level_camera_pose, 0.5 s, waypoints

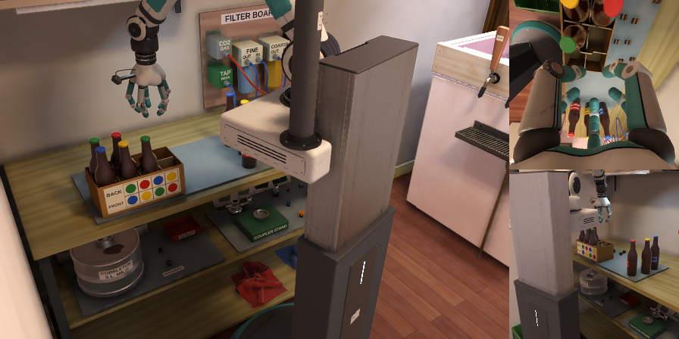R -314 595 1323, -3 100 4, 23 -3 97, 52, tips 0 -34 146, 32 -10 146, 20 27 146, -20 28 146, -32 -10 146. Base. Camera 888, 0 52 85, 100 -1 0
R421649581497600504523497597052t500500500i500500500m500500500r500500500l500500500 B500500500

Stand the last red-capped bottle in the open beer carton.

R467651602499600502523498597052r499500500l500499499
